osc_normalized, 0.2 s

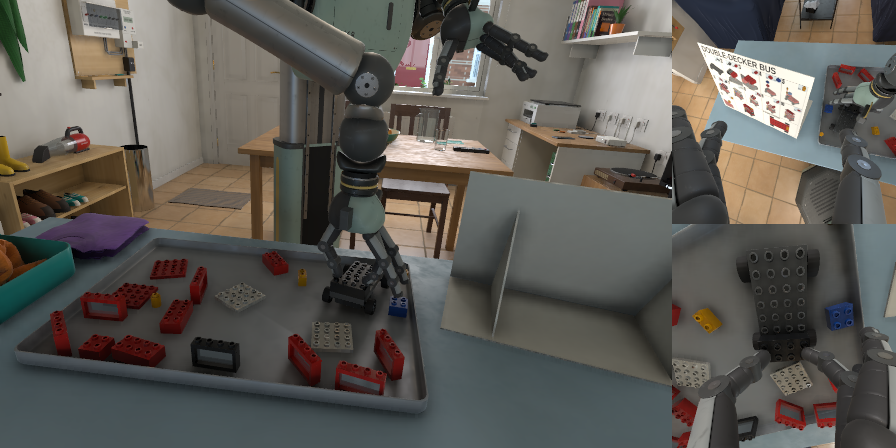R 504 -271 75, 0 0 -100, 83 56 0, 35, tips 0 -25 145, 23 88 140, 0 28 147, -23 88 140. L 496 -16 393, 62 -17 -77, -50 -84 -22, 126, tips 0 76 145, 23 -103 129, 0 -74 147, -23 -103 129. Base. Camera 984 -638 410, -76 52 -38, 54 84 6

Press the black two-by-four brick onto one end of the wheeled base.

[0.055, -0.068, -0.001, 0.001, -0.004, 0.071, 0.67, 0.000, 0.000, 0.000, 0.000, -0.026, 0.011, 0.000, 0.000, 0.000, 0.000, -0.026, 0.011, 0.000, 0.000, 0.000, 0.000, 0.000, 0.000, -1.00, 0.000, 0.000, 0.000, 0.000, 0.000, 0.000, 0.000, 0.000, 0.000, 0.000, 0.000, 0.000, 0.000, 0.000, 0.000]
